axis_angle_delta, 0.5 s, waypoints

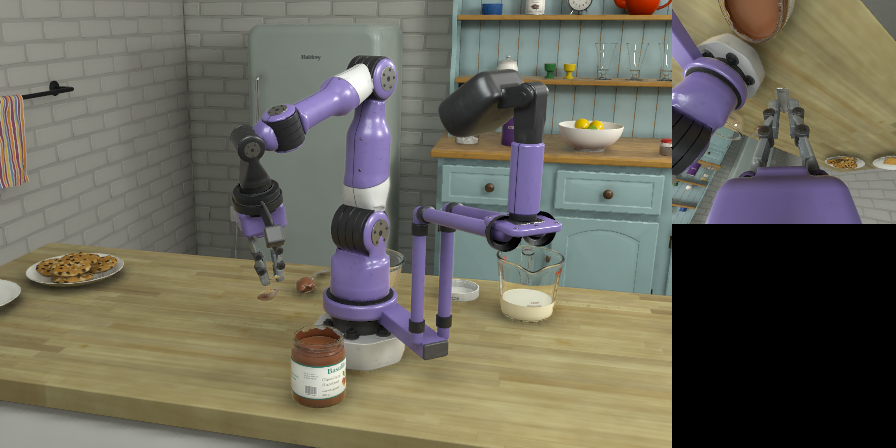R 158 30 1087, -19 -19 -96, 98 -7 -18, 9. Camera 473 1011 1456, -38 -88 -28, -92 39 0

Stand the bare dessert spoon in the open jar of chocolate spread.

position: -4.2 9.2 6.0; rotation: 0.43 -0.17 0.89 32.2; gripper: 0.0
